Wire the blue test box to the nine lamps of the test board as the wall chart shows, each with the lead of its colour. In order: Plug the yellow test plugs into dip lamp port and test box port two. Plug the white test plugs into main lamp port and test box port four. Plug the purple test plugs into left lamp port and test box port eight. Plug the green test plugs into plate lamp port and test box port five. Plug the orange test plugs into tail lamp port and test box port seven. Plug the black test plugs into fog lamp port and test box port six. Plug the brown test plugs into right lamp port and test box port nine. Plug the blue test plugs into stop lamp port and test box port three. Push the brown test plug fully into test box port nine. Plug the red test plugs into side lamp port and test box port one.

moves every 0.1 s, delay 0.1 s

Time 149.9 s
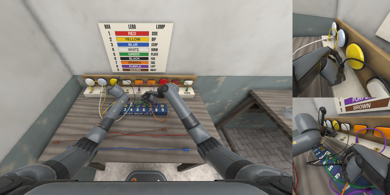C549 R494639358442567454451516586000t510538606i525556610m506545563r486543556e566614275 L436645399517571568599489487001t518465608i525441609m506455563r486457556e434614275 E500549

Rt509510496i499488492
hold
Rm500500501
hold
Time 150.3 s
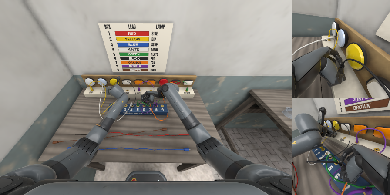C549 R494639358442567454451516586000t512537607i525557611m506545562r486543556e566614275 L436645399517571568599489487001t518465608i525441609m506455563r486457556e434615275 E500549

hold
hold
hold
R499502502
hold
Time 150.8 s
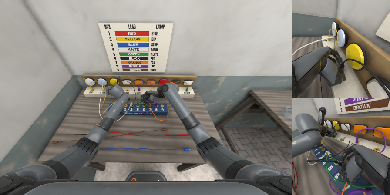C549 R494639358442567454451516586000t512537607i525557611m506545563r486543556e566614275 L436645399517571568599489487001t518465608i525441609m506455563r486457556e434615275 E500549

hold
hold
R500498501
R500495501
R499494501497500500500
